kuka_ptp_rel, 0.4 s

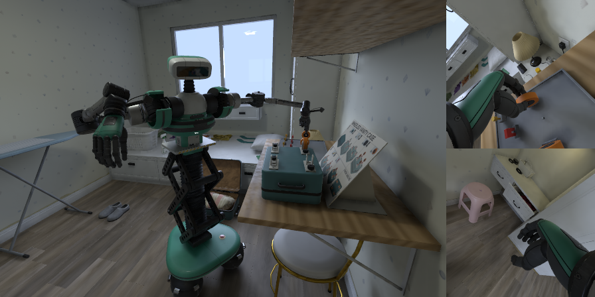R joints 133 98 -107 115 -114 87 -131, 422 -490 1117, 1 1 -100, 82 -57 0, 42, tips 15 18 125, 21 75 125, 4 76 125, -12 76 122, -28 78 109. L joints 113 89 -122 54 61 -79 92, 276 819 952, 1 -1 -100, 51 -86 1, 11, tips 15 -32 124, 23 -58 125, 6 -58 125, -10 -43 56, -22 -42 51. Torso joints 287. Base. Camera 1103 -626 1336, -75 59 -30, 63 78 -4

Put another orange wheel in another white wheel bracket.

R: PTP_REL {A1 0.07, A2 0.20, A3 0.11, A4 0.23, A5 -0.01, A6 0.14, A7 -0.02}
R: GRIP(42.1)
L: PTP_REL {A1 3.03, A2 -0.50, A3 5.32, A4 11.42, A5 -4.83, A6 -9.30, A7 1.84}
L: GRIP(0.0)
